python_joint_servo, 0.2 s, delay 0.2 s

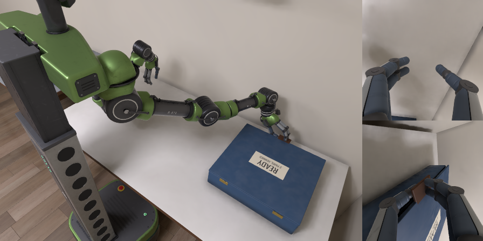R joints 20 58 34 -13 -85 70, 732 -595 100, 3 -82 -58, -1 -58 82, 9, tips 0 -14 145, 12 12 146, -12 12 146. L joints -9 19 125 -16 -106 -166, 538 177 172, 1 0 -100, 97 25 1, 53, tips 0 36 145, 12 -34 146, -12 -35 146. Torso joints 539. Base. Camera -229 -797 965, 53 51 -67, 70 -71 2
right.servo_j([0.347, 1.014, 0.593, -0.232, -1.489, 1.215])
right.gripper.move(0.009)
right.move_thumb(0.000, -0.014, 0.145)
right.move_index(0.012, 0.012, 0.146)
right.move_middle(-0.012, 0.012, 0.146)
left.servo_j([-0.158, 0.338, 2.187, -0.275, -1.851, -2.899])
left.gripper.move(0.053)
left.move_thumb(0.000, 0.036, 0.145)
left.move_index(0.012, -0.034, 0.146)
left.move_middle(-0.012, -0.035, 0.146)
torso.move(0.539)
base.move(0.000, 0.000, 0.000)

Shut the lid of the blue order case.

right.servo_j([0.351, 1.058, 0.481, -0.236, -1.440, 1.229])
right.gripper.move(0.000)
right.move_thumb(0.000, -0.008, 0.143)
right.move_index(0.012, 0.011, 0.146)
right.move_middle(-0.012, 0.010, 0.147)
left.move_index(0.012, -0.035, 0.146)
